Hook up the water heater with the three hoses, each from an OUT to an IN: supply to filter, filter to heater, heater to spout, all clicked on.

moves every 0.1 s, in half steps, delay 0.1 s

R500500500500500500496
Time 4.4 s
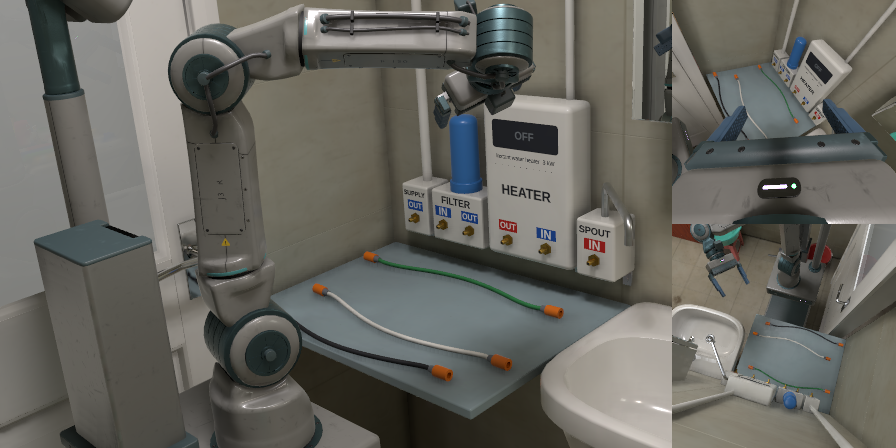C519 R542566567498549587592468520110e455538524

R494514525498500501500
R481536562498500504496
R471554593496498505500
R468560600494498506497
R471558598494498506500
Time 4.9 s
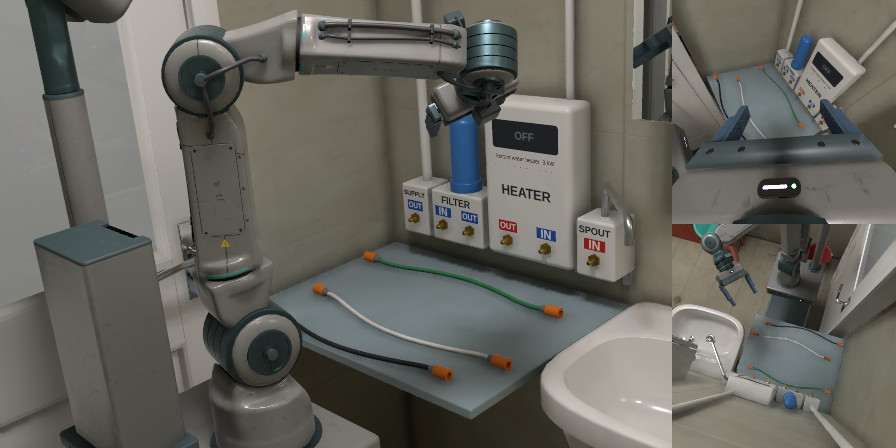C519 R537576583496552586593471522099e452538524

R470558596496498505496
R470558599496498505500
R470558599496500505496
R471558598494500506500
R470558596494498506496
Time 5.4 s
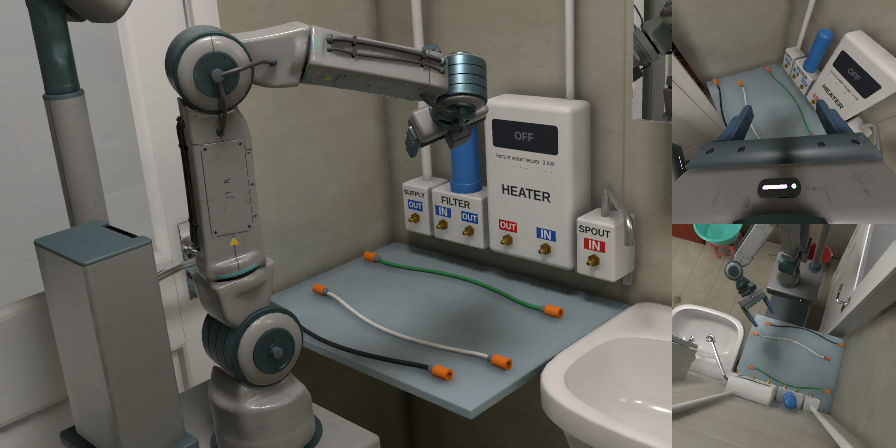C519 R529591608492555583594476525091e455537527

R471560598496498505500
R471560598496498505497
R470560596496498505500
R470560596496498505496
R470560596496498505500
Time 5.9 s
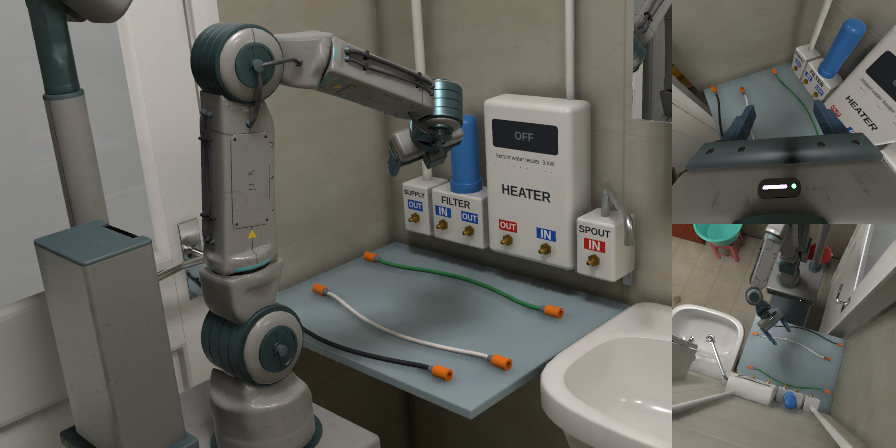C519 R521606633488558580594482528080e463538537

R470560596494498506496
R470560596494498506500
R470560596496498505496
R470560596496500505500
R472562595496500505497
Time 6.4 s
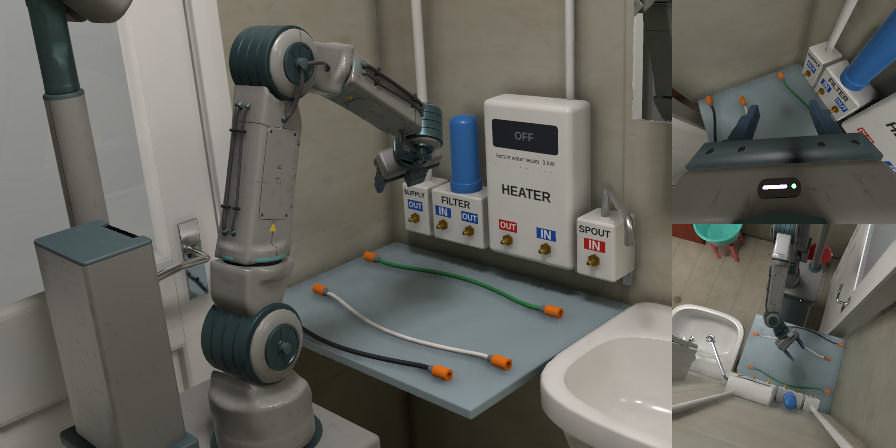C519 R513622658484561577595488530072e474542553

R472562595496498505500
R472562595496498505497
R472564595496498505500
R471564593496498505500
R473566592496498505500
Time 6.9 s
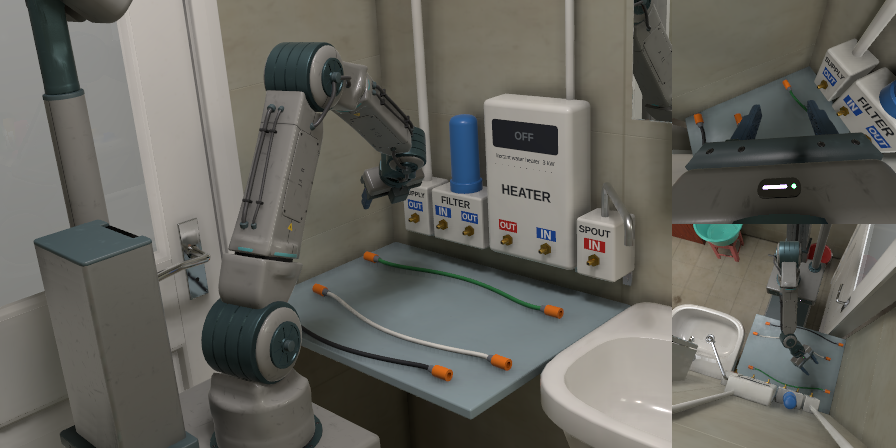C519 R506638682479564574594493532066e482553574

R472566591496498505500
R473570588496498505500
R474570587496498505500
R477570576495498503500
R482566559497498502500
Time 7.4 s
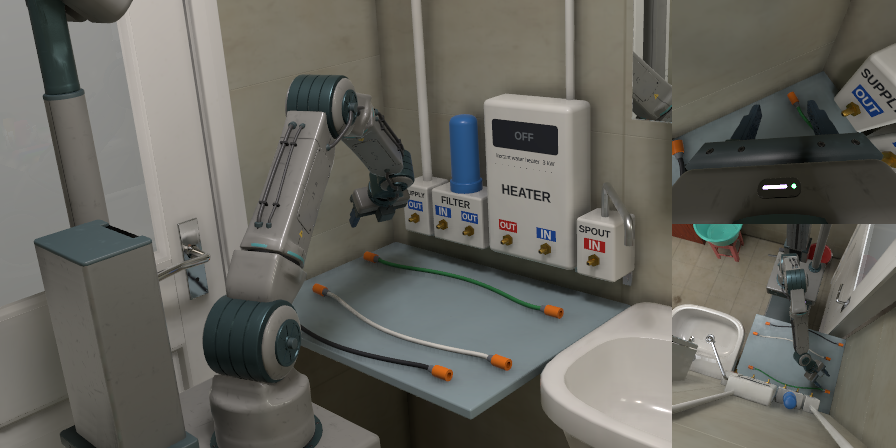C519 R498656704475567570594499534066e484569594

R488556539
R494546522
R497532511500500500500
R500518504
R501506502
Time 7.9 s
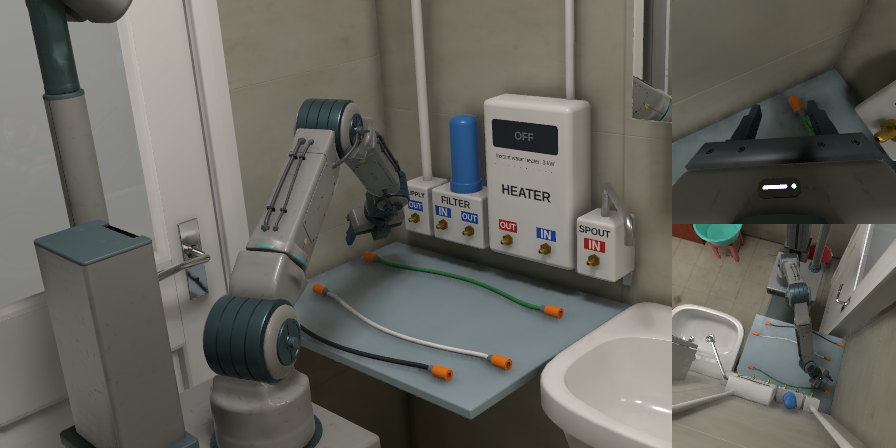C519 R496667710474567570594500535066e486578601

hold
hold
R506524515500504500478
R511548531500506500500
R510566536500506500500e503558537
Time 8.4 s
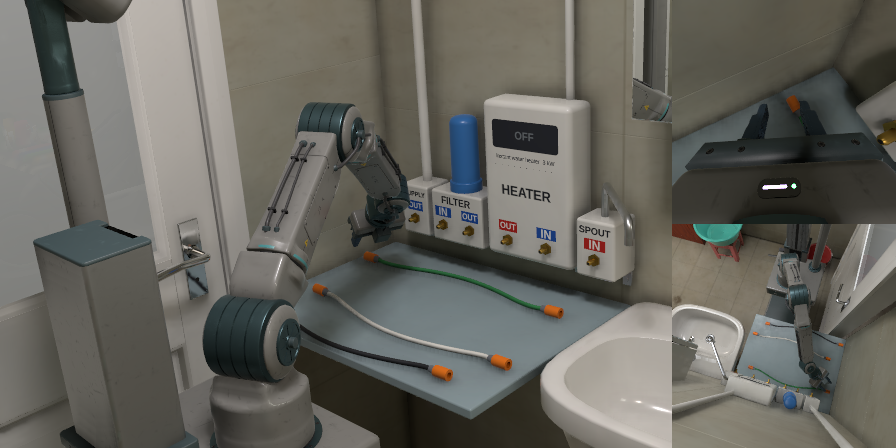C519 R498672713476567570594500533044e487582604

R504562530501504502500
R499548519
R502532511500502500490
R500516504
R499506503
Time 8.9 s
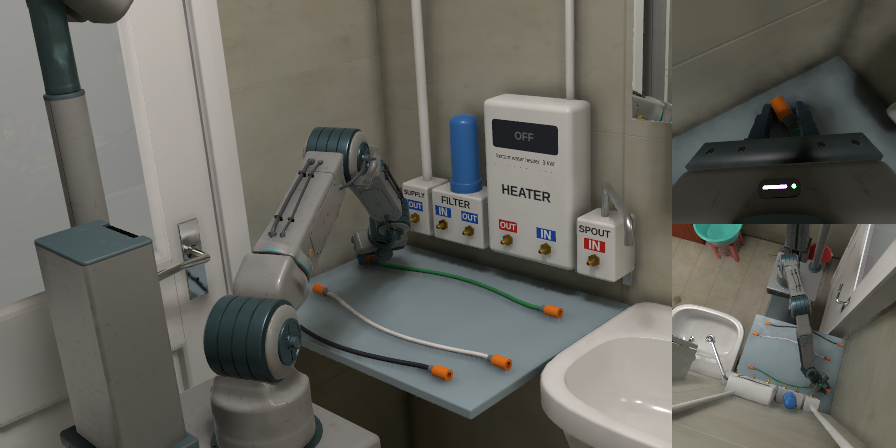C519 R498683718477567571595500531034e488592609

hold
hold
R498504501500500500466
hold
R500504500
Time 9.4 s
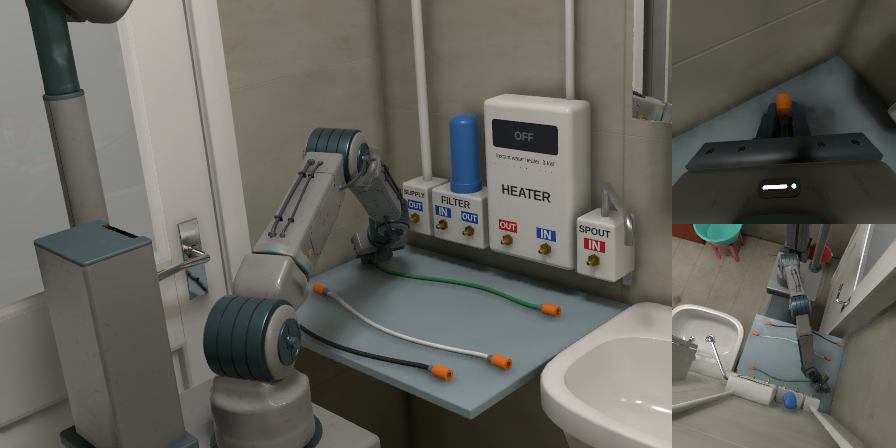C519 R498683718477567571595500531019e488592609

hold
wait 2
R502484499496512505500
R502464496491524512500
R501452495488530519500
R499458491487530521500
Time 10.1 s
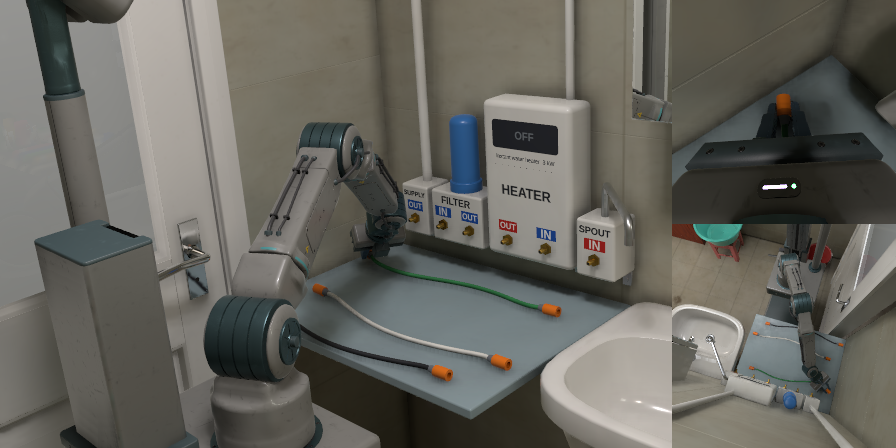C519 R498677717481569570598508518019e483587608

R501464490489530520500
R504462486491532519500
R508460482495534512500
R507460477499538505500
R512462472502540499500
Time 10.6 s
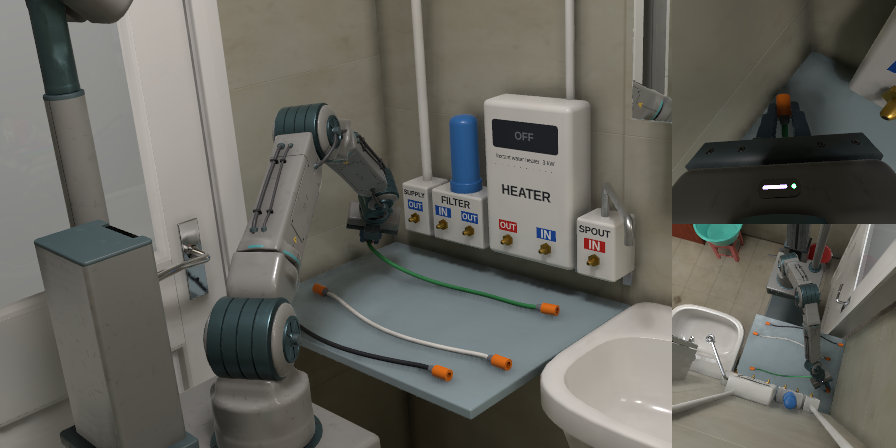C519 R500668714493571570597522488019e475577604

R512464470502540496500
R515470466503538494500
R516474463502538492500
R518478459502538492500e482466473
R521482457501540490500e494472474
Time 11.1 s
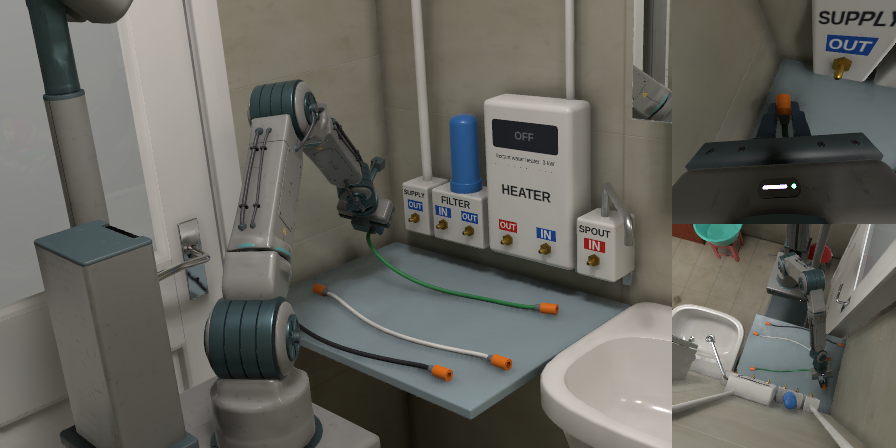C519 R503660705521569569588518456019e468567597

R528488456501540490500e493478481
R531494459500538493500e483488491
R538496478502538496500
R545502494502536499500
R541504511500524500500
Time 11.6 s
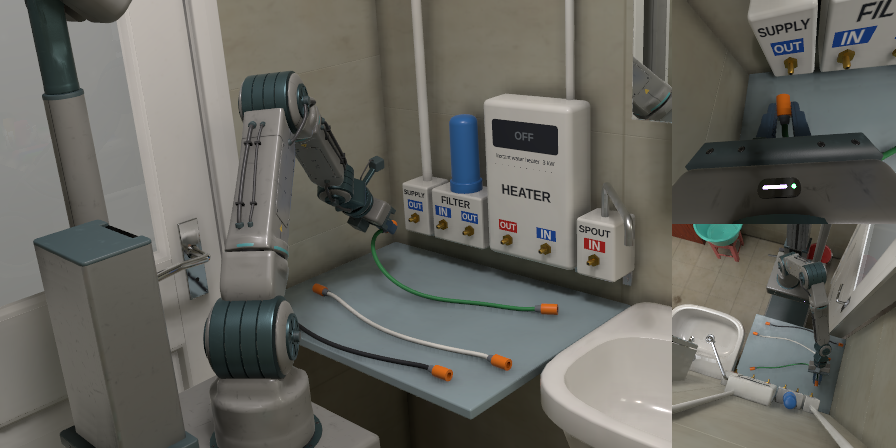C519 R512658698546566559569514429019e466565596

R532504519
R522498517
R513500511
hold
hold
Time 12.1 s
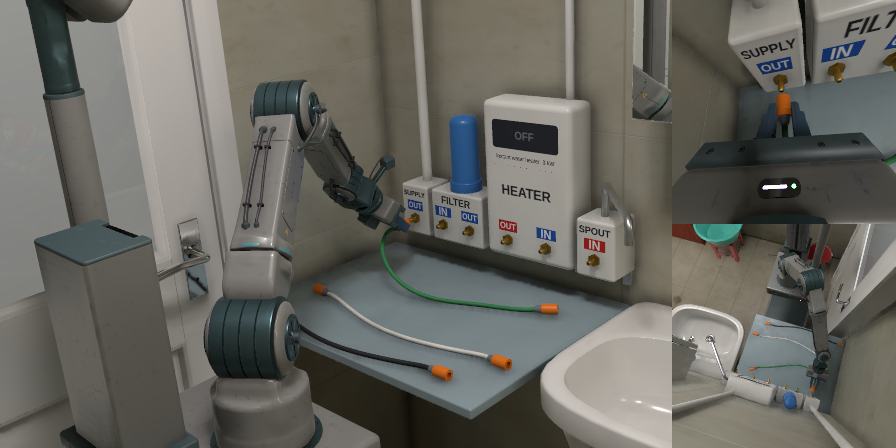C519 R517659701549566557566514427019e469568598

R500498500
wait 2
R502496503
R507494508
R513496514
R517500513
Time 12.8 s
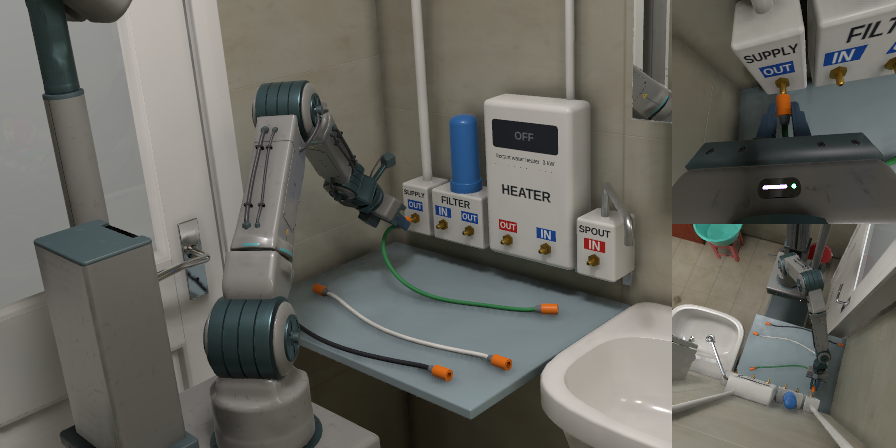C519 R519658703549566557566514427019e471569599

R511502510
hold
hold
R519498517
R533500529
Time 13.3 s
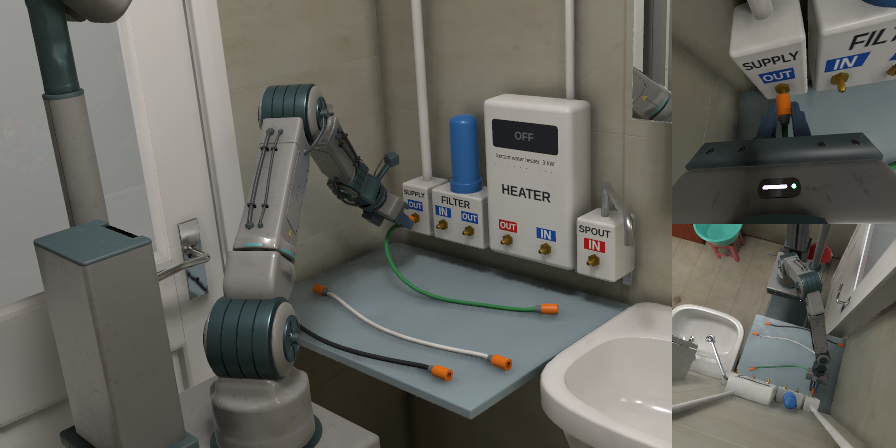C519 R520658704549567556566514426019e473571600

R537500532
R529500525
R513500514
R498500501
R495500496
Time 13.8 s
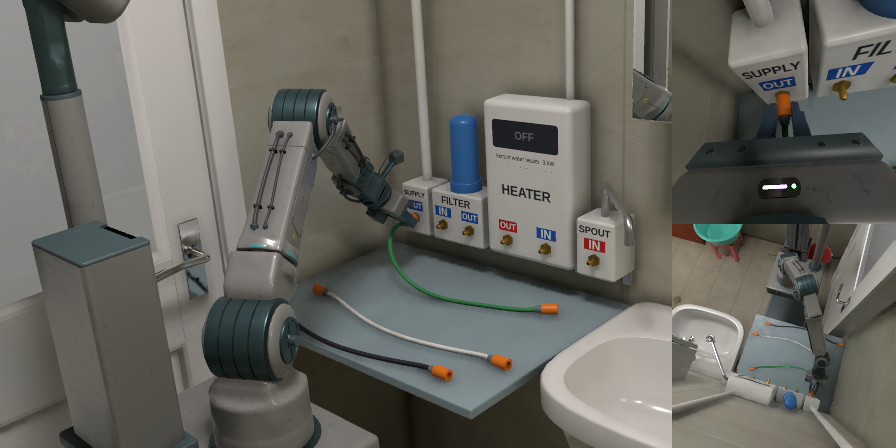C519 R522658706548567556566514427019e475572600

hold
R498498497
hold
R499498498500500500525
hold
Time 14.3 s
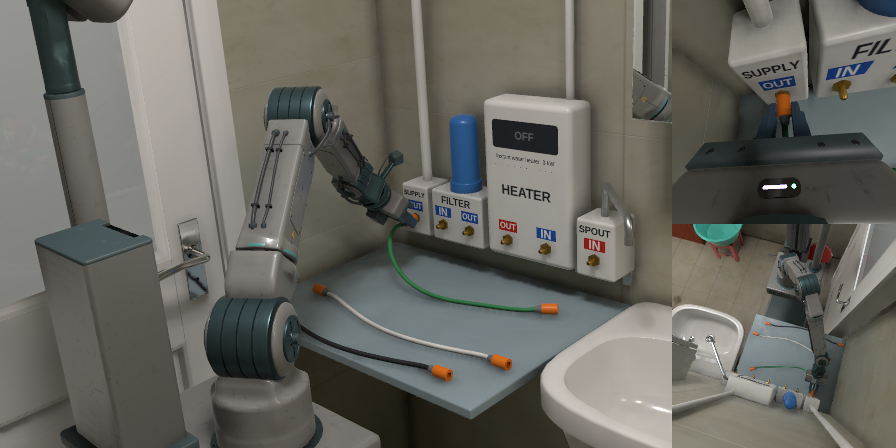C519 R522658705548566557567514427038e474571600

hold
hold
R499496494
R503476466499506498500
R510454434497512499500
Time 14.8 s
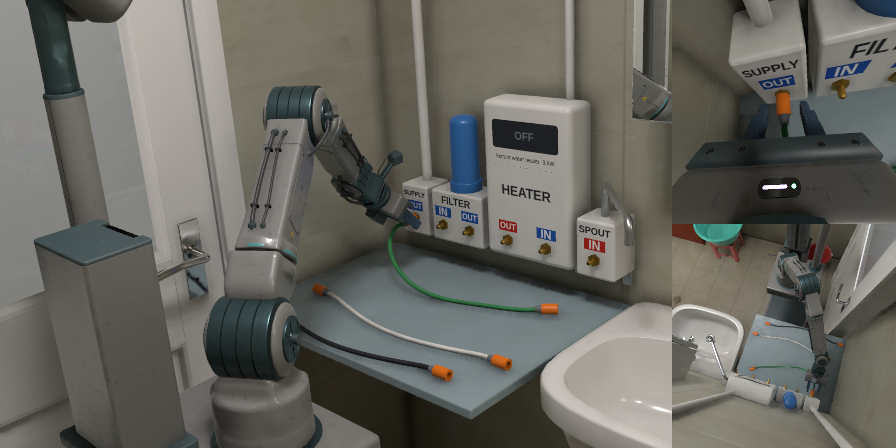C519 R522656703549567556566514426044e473569598

R529454411496522500500
R550472403494532501500
R565492404494536501500
R567498405494538501500
R572504405494538501500
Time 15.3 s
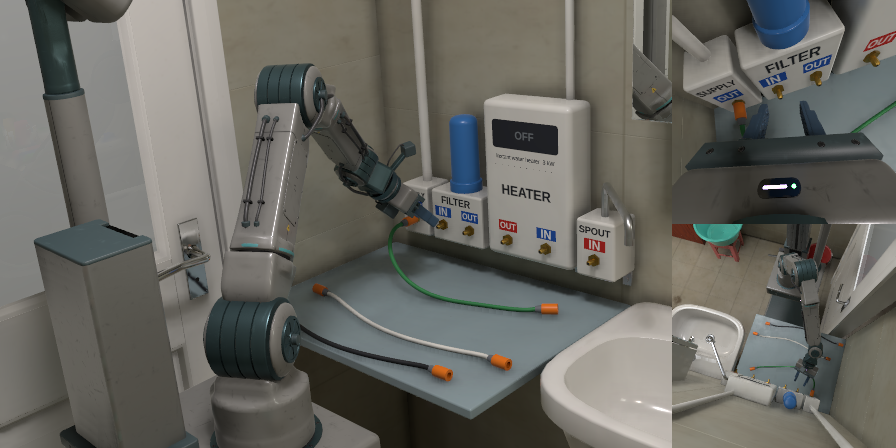C519 R534649680561569539545511411044e473560588

R574510408494538501500e510496489
R575514410492536502500e513500495
R574516413492536502500
R574520413494536501500
R573524415495536503500
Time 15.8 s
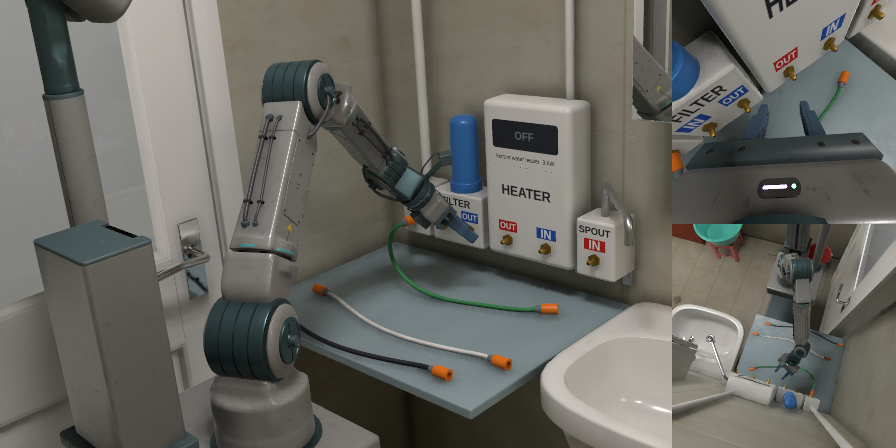C519 R553653657569571514514506401044e478560586

R573528415495538503500
R575530419495538503500
R571538424496536505500
R565542429496534505500
R554550443496530505500
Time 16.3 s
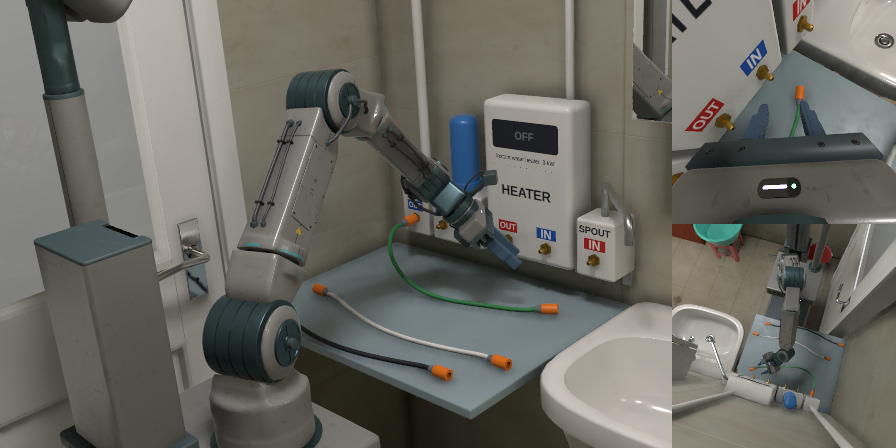C519 R571662637567574489482502402044e488565588

R542552461497524502500
R527546479498514501500
R516538491
R507526496
R504514500
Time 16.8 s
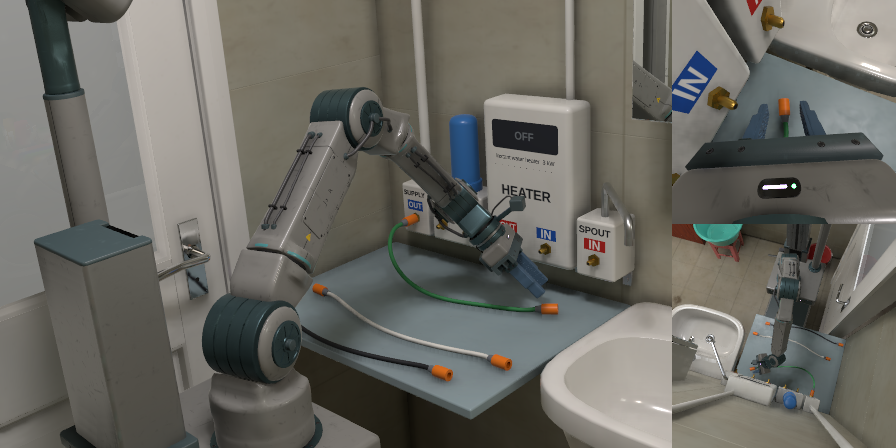C519 R578672631564574480470500404044e494573592

R502506499
R500502500
hold
hold
R506526499
R511550498
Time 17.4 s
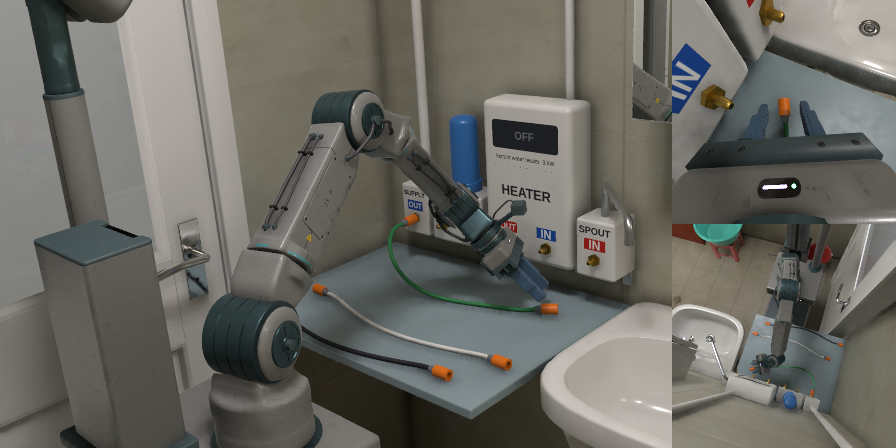C519 R579673631564574480471500404044e495574593

R512554497
R511534498500502500490
R506516499
R503510498
hold
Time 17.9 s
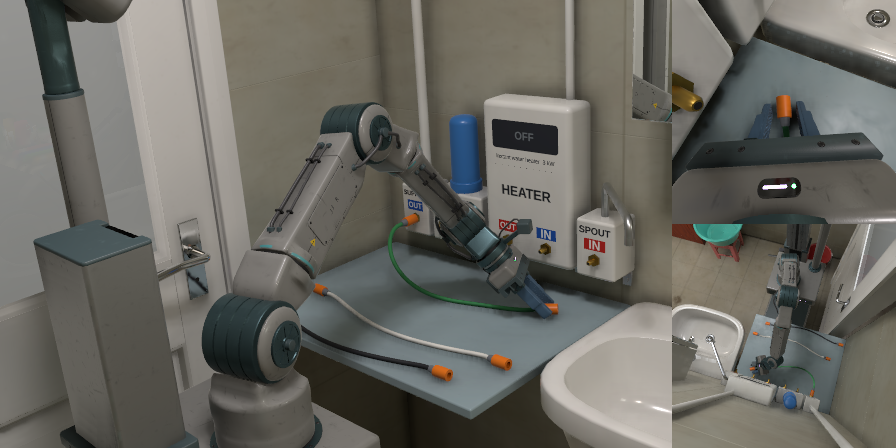C519 R581683631564574479469500405034e497580596

hold
R502504499500498500466
hold
hold
R501504502
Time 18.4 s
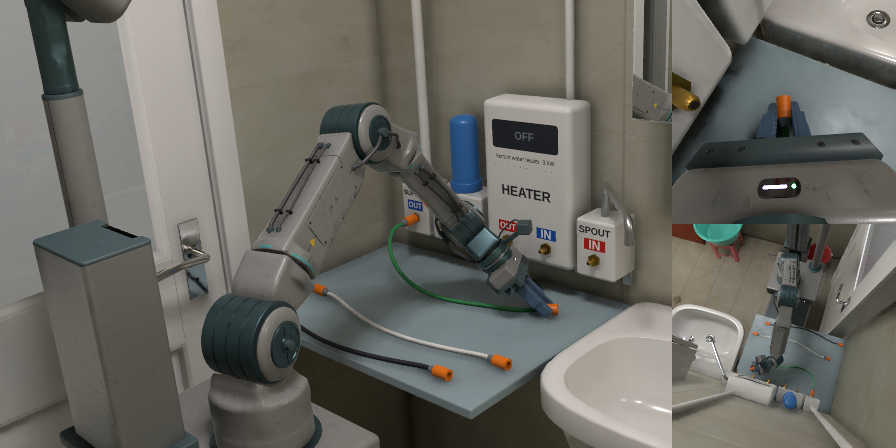C519 R581683631564574480470499405019e497580596

hold
hold
R488466512501490502500
R475428524501478502500
R455412538502466499500
R438428548500462500500
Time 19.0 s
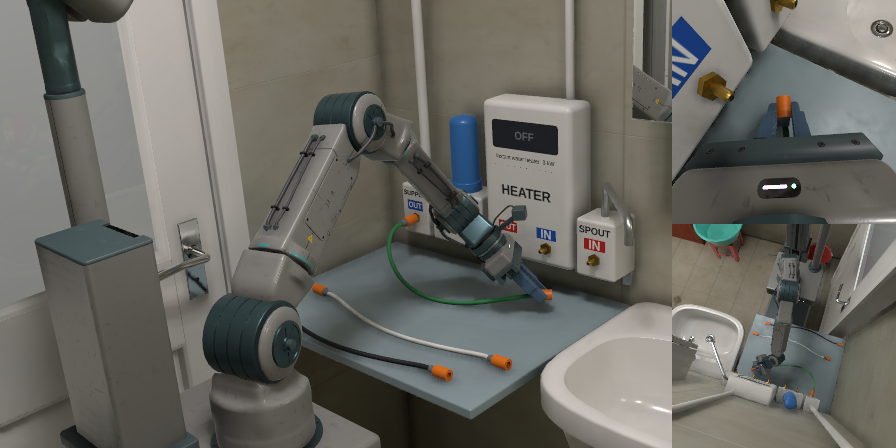C519 R576672635566574489483500401019e493571591

R426448560500460500500
R423456563500462500500
R420468565500460500500
R419474568500460500500e459474489
R417480567500460500500e461480493
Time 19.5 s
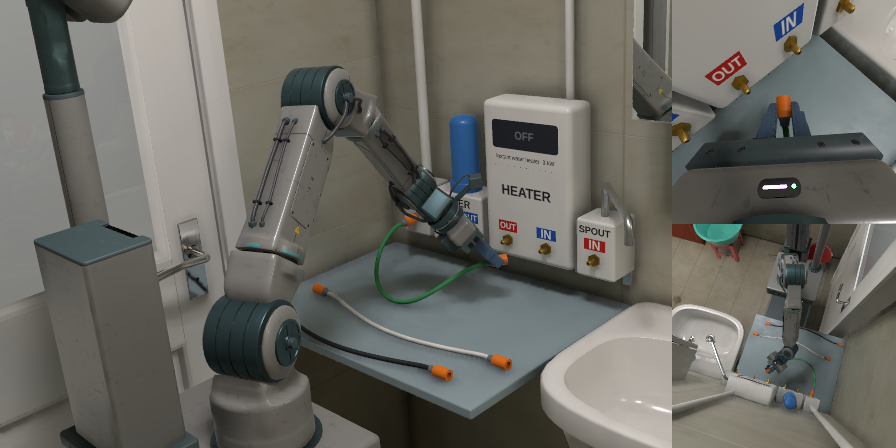C519 R556661651566574512519500402019e482561586

R416482570500460500500
R417488572500460500500
R419490575501460502500
R421494579501462502500
R428496579500462500500
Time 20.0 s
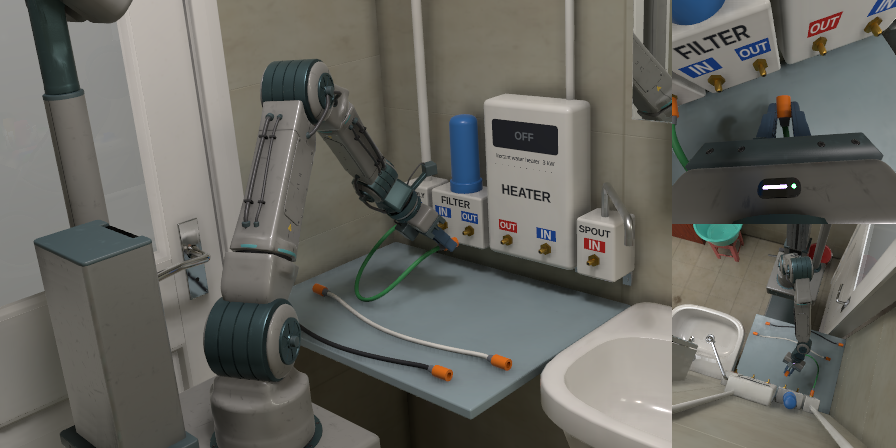C519 R535658669557575534551500414019e476559586

R447500580500466500500
R471502573500472500500
R500502556501482502500
R517502534
R522498517
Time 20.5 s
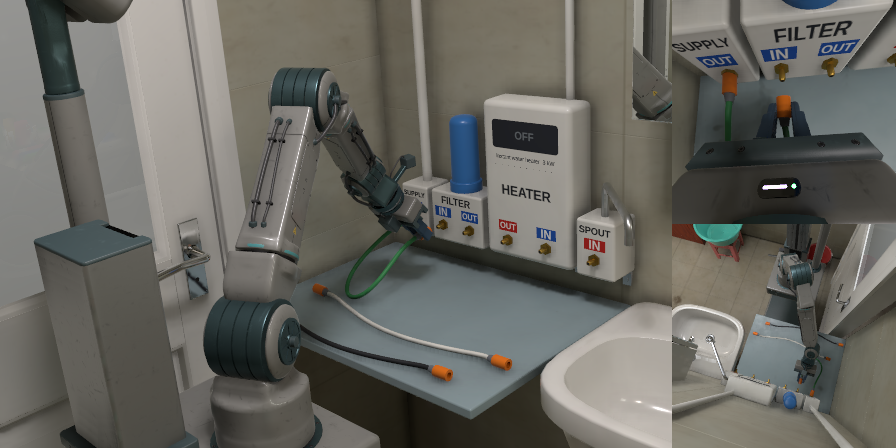C519 R529658685549575545568500427019e480563590

R513498511
R505498504
hold
hold
R500500500
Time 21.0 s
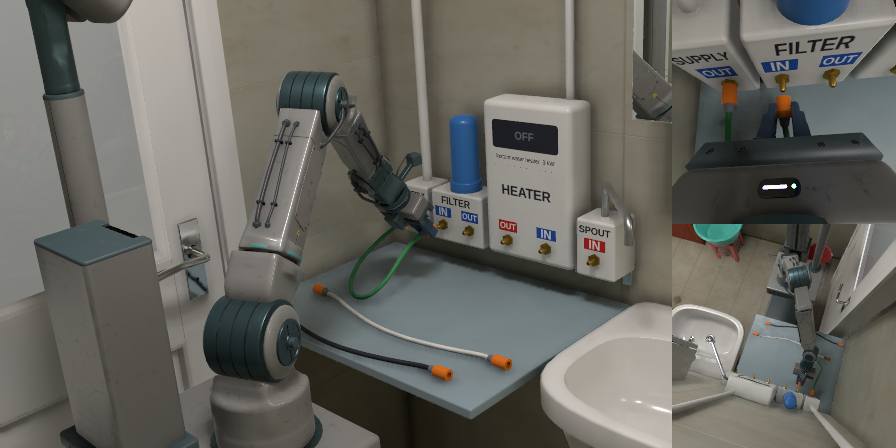C519 R531658687549575545568500426019e481564590

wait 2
R504498502
R510498506501502497500
R516498511
R518500515
R513500511
hold
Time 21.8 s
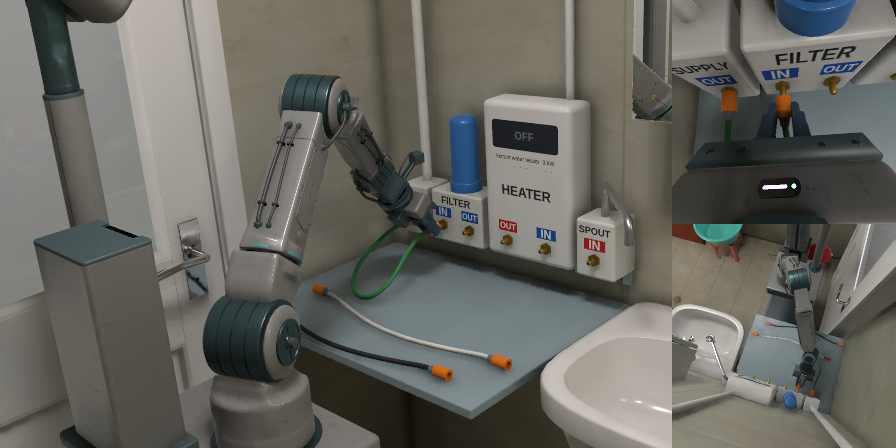C519 R534658689550574545567500426019e483566592

hold
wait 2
R516498516
R531498528
R534500531
R529500525
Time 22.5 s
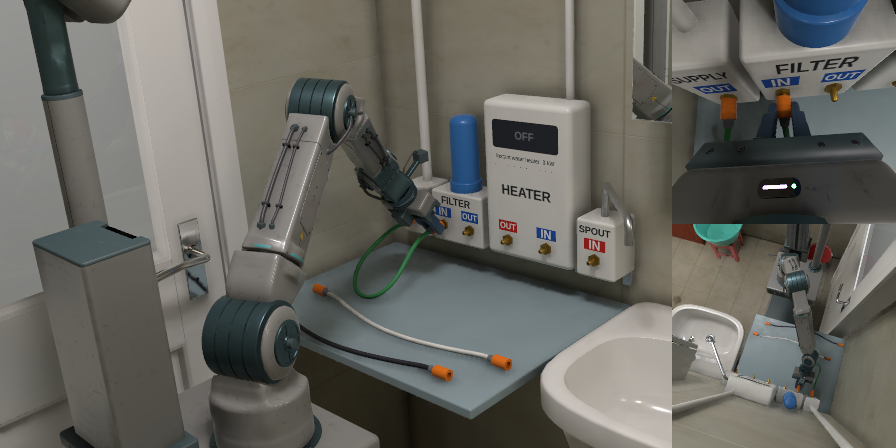C519 R536658691549575544567499426019e486569593

R512500512
R497500499
R495500496
R495500496
hold
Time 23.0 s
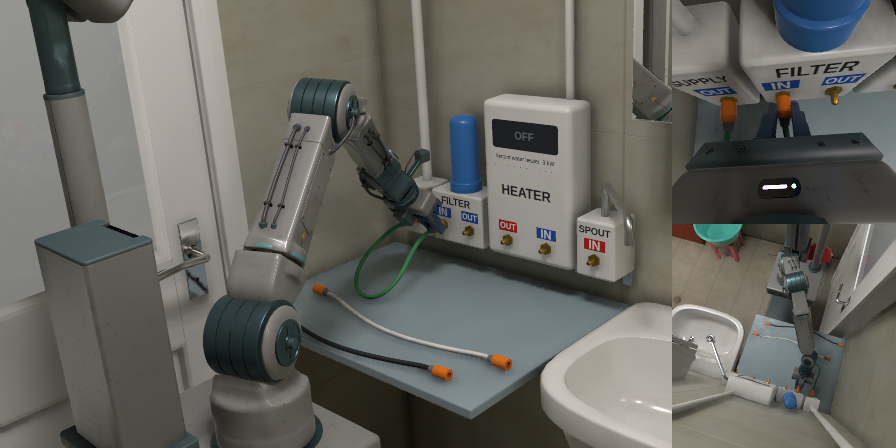C519 R536658691550574545568500426019e485568593

hold
R498500497500500500525
hold
hold
hold
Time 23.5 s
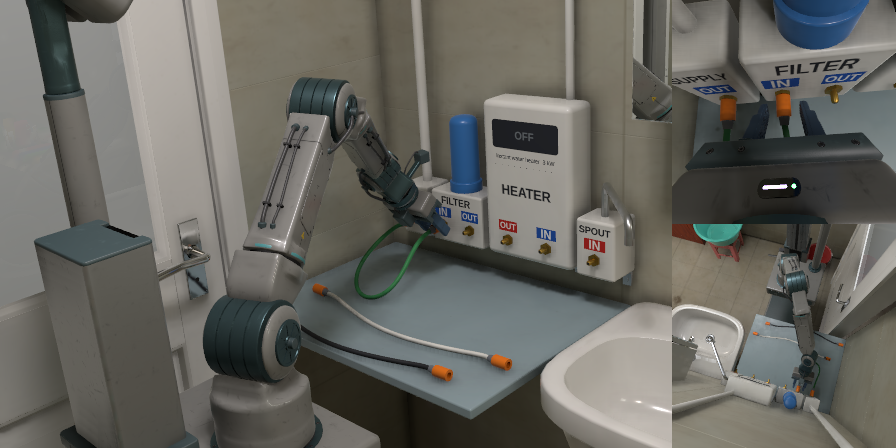C519 R535658690549574545568500426044e484567592

R496488481500504500500
R487466450500510500500
R483454424500520500500
R489464414500530500500
R501482411498538501500
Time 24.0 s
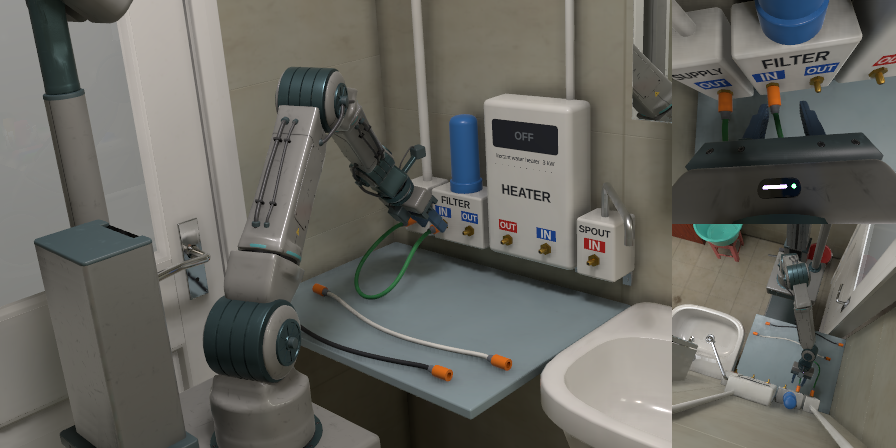C519 R533652680554574541560500420044e478559585

R505492409498540501500
R508494407500542500500
R508498407500542500500
R511502408500542500500
R514504409498542501500
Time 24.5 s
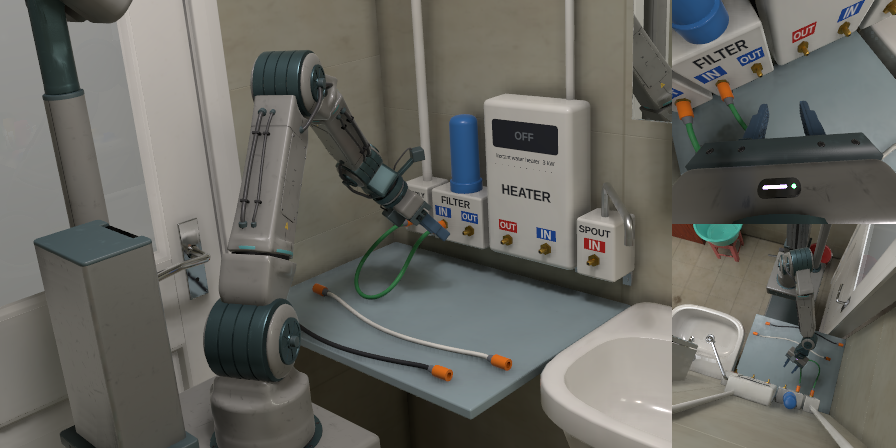C519 R535650657564574520529500404044e472553578

R512506410498540501500
R512508410500540500500e488490488
R512510410500540500500
R512510410500542500500
R515514410498540501500
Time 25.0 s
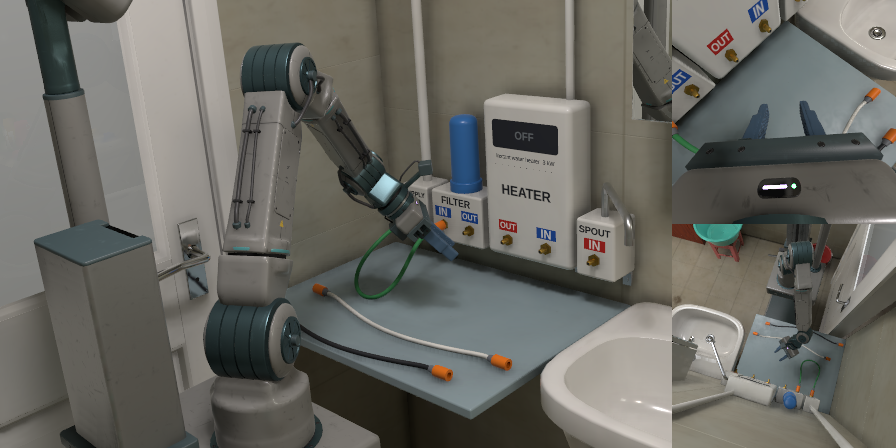C519 R538651633567574496494501400044e470550575

R513516411498540501500
R513518411500540500500
R513520411500540500500
R513522411500540500500
R515524415498542501500
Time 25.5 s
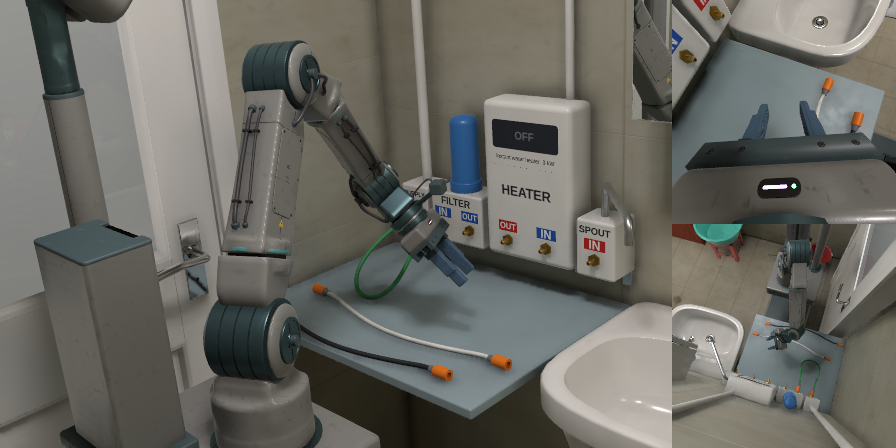C519 R542656610561574473459501409044e473550573

R514528417498542501500
R515532419500540500500
R512540426500538500500
R512548437500534500500
R513550455500526500500
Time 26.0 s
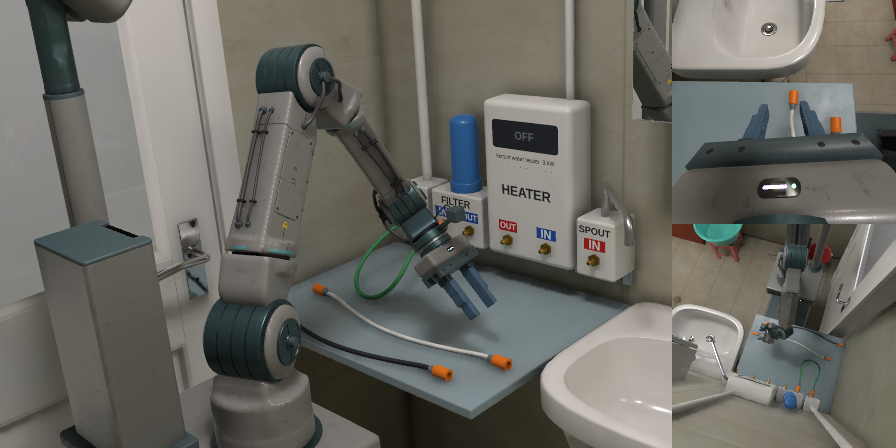C519 R545664590548574453430500429044e479554577

R510544473
R506532487
R502520496
R502510499
hold
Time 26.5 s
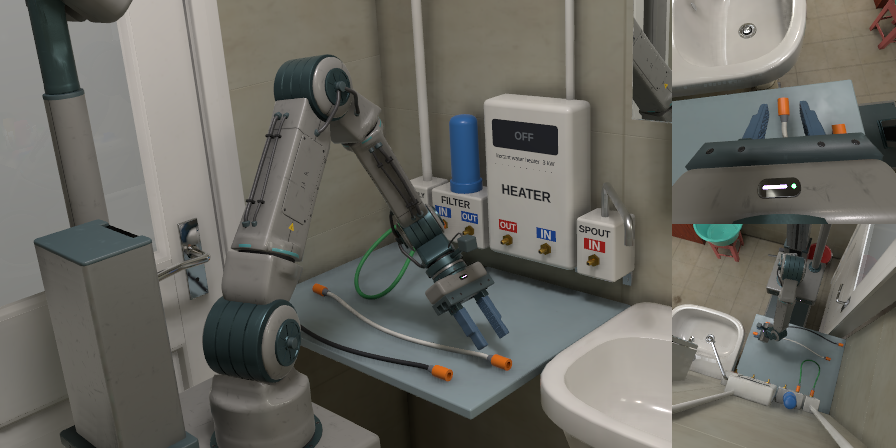C519 R547673585544574449424500435044e483558581

hold
hold
R507524496
R514548492
R513552490
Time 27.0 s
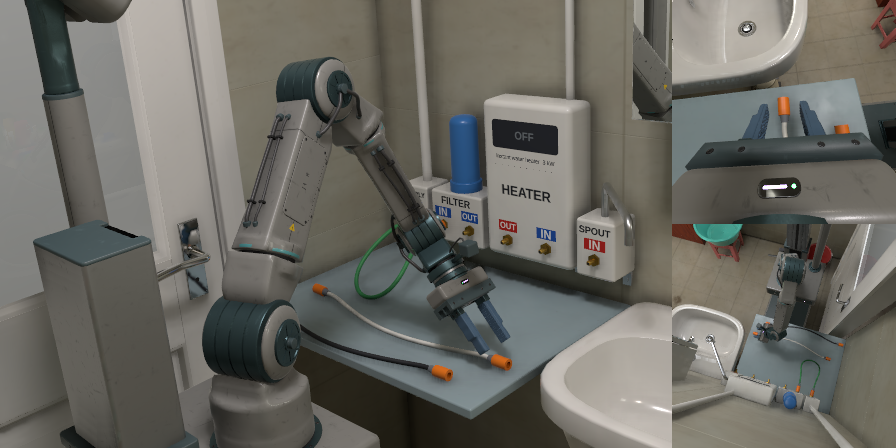C519 R549678584544574449424500434044e485560584

R508536493500500500490
R504518495
R502508496
R502504499
R502504499501500502466
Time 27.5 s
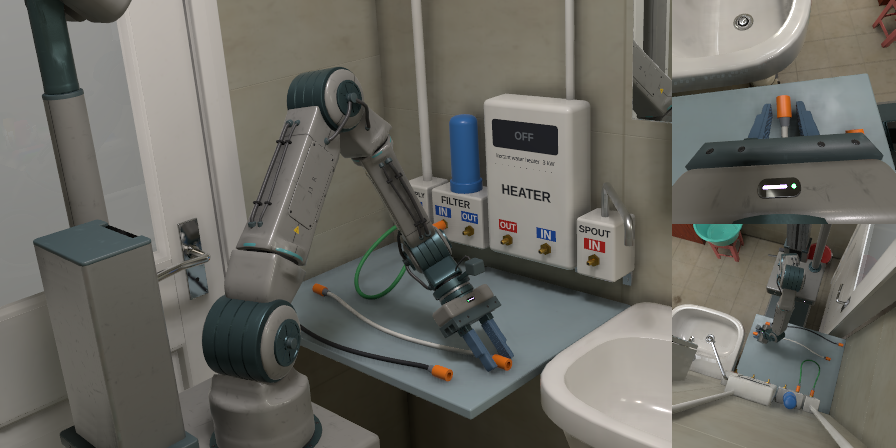C519 R549682583544574449424500435034e487563587

hold
hold
hold
hold
hold
R507480505502488499500
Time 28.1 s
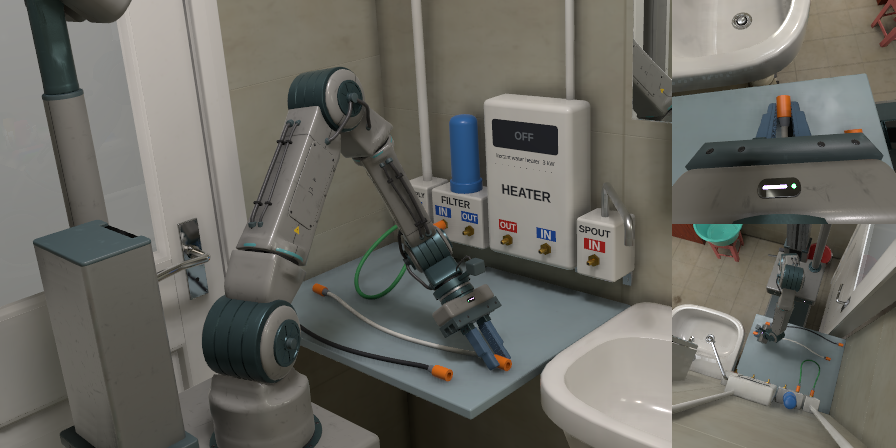C519 R549682583543574449424499435019e487563586

R511456510501474497500
R508442514499466498500
R507448519500462500500
R512456528500462500500
R514460531500462500500
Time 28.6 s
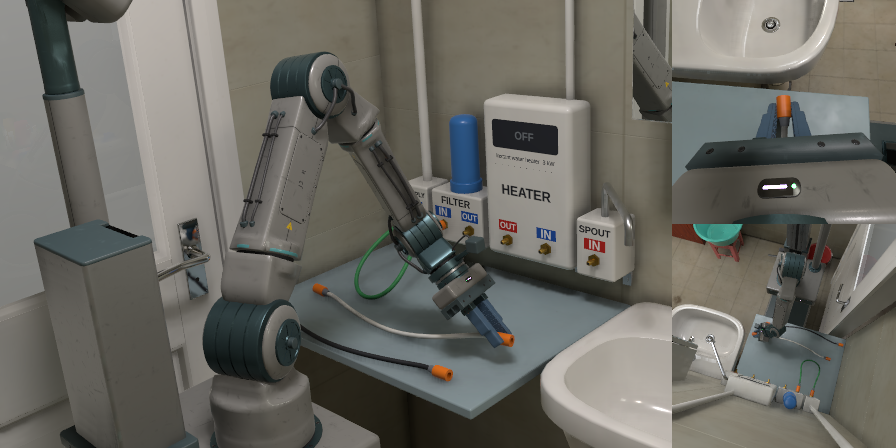C519 R552671588556574463445500416019e480554577

R515462538500462500500
R516466539500462500500
R516470544500462500500
R517474545500462500500
R518478547502462499500
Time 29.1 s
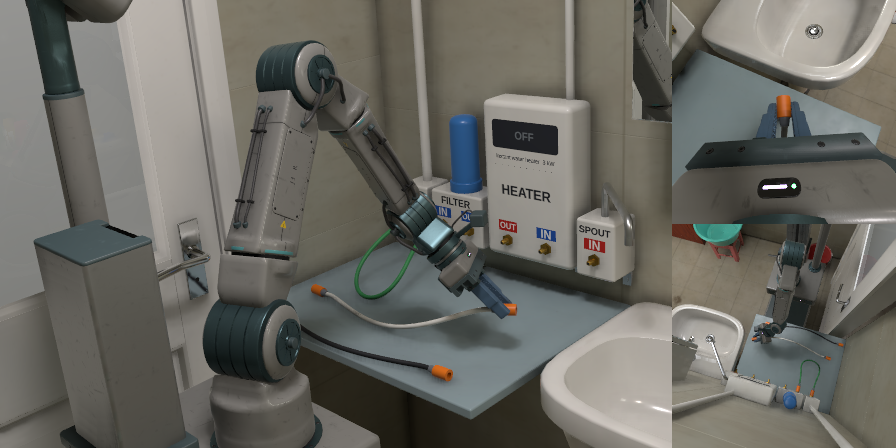C519 R556663598565575484476500403019e477550571

R518482547502462499500
R518484550499460498500
R519486552500460500500
R519490552500462500500
R520490551502462499500
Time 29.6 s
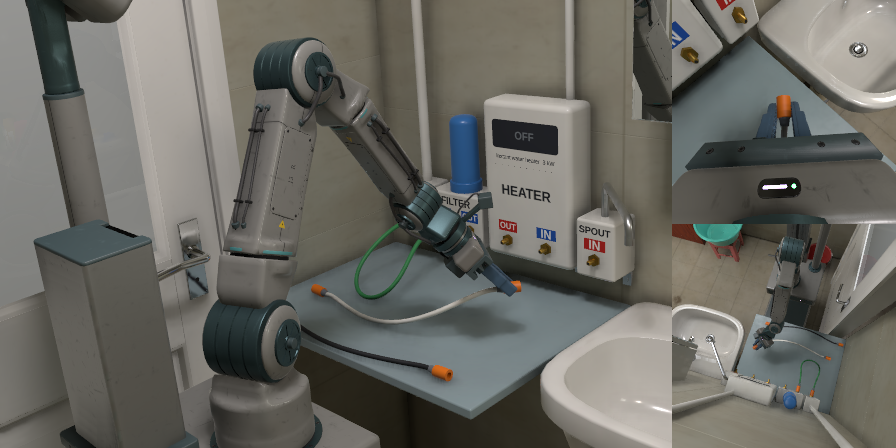C519 R560659611566574507510500401019e478549569

R520494551502462499500
R520494551500462500500
R520496551500462500500
R519496552500462500500
R519498549500462500500
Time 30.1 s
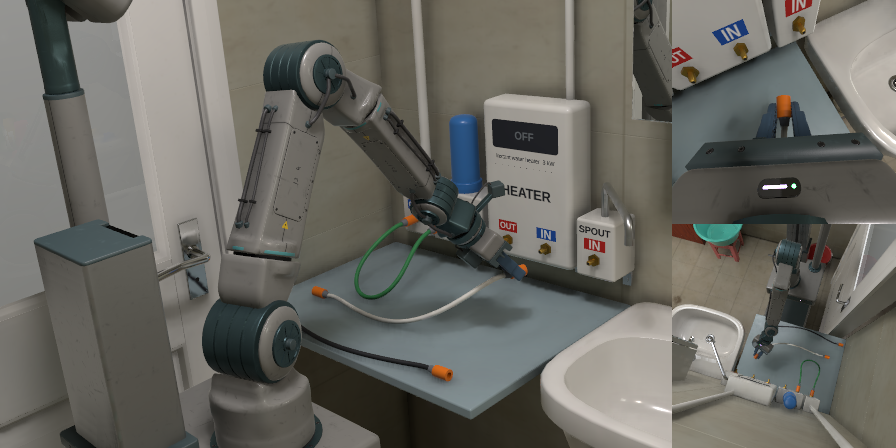C519 R565658624561574528543500410020e482550569

R523500547500462500500
R526502545500462500500
R528500544500466500500
R529498538502478499500
R527498530
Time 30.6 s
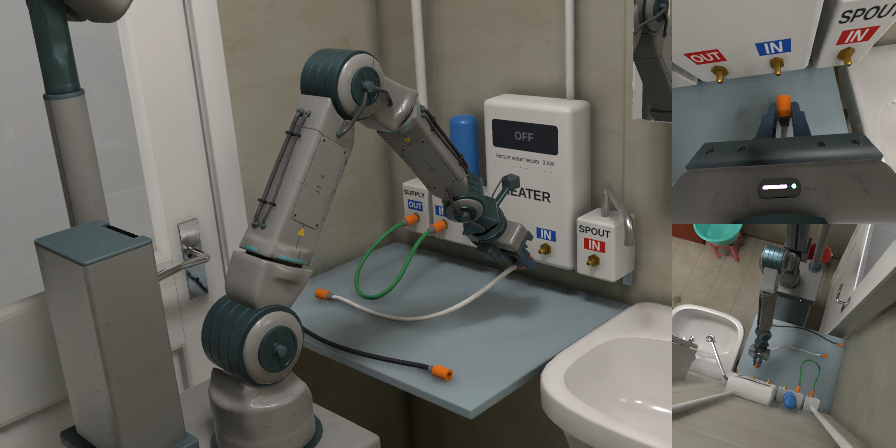C519 R572659635550574544567500426020e496554565

R518498519
R511500510
R505500504
hold
hold
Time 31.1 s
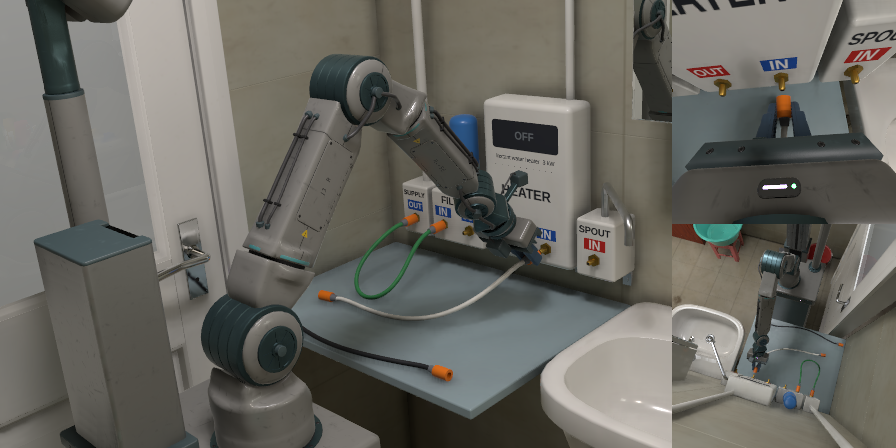C519 R575659638550574545567500426020e497556567

hold
R505496504
R508494509
R509494511
R510498508
R510500508
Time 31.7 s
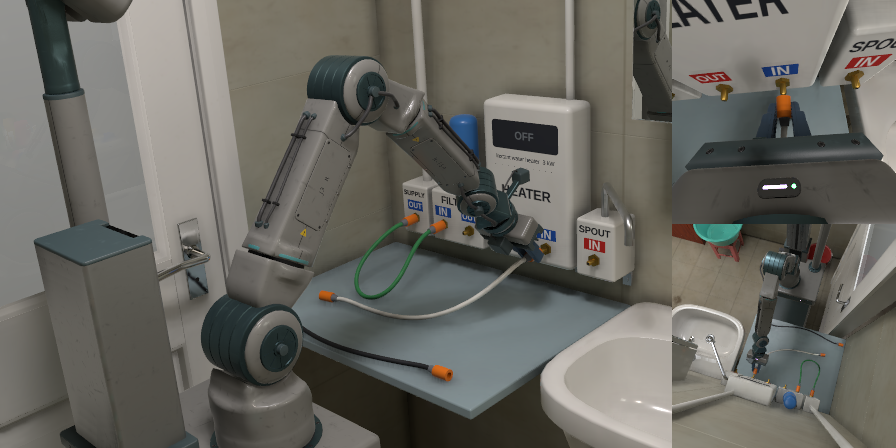C519 R576658640550574545567500426020e495557570

R510500508
R510498508500500500500
hold
hold
hold
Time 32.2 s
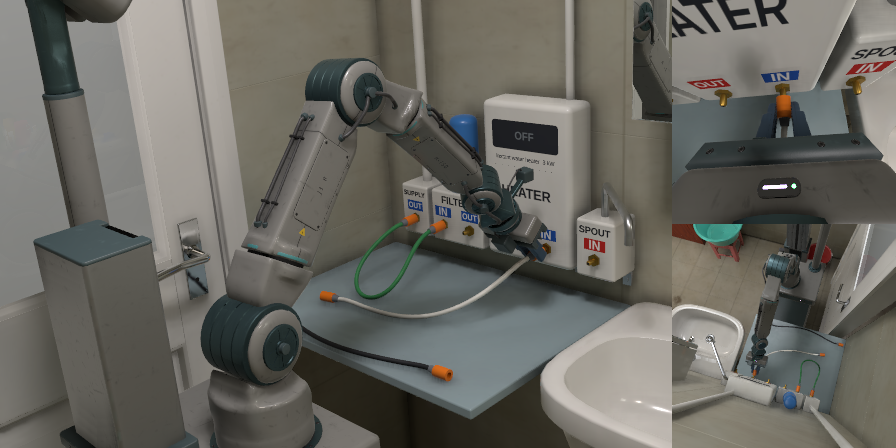C519 R577658641549575545567500426020e495558573

R519498517
R531498528
R534498531
R531498528
R515498514
